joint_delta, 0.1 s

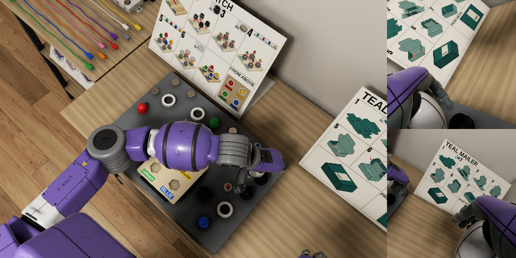R joints 144 52 -72 113 -97 98 -122, 500 -180 269, 0 0 -100, 100 0 0, 96, tips 15 -12 123, 21 106 124, 4 106 125, -13 107 122. L joints 117 21 -76 72 68 -65 21, 675 16 72, 0 0 -100, -87 50 0, 32, tips 15 -14 124, 15 -79 126, 6 -43 74, -10 -40 66. Torso joints 329. Base. Camera 350 -79 987, 26 33 -91, 77 -63 0

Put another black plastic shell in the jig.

L489501497502492509503493t500495500i500505500m500500500r500500500 B500500500
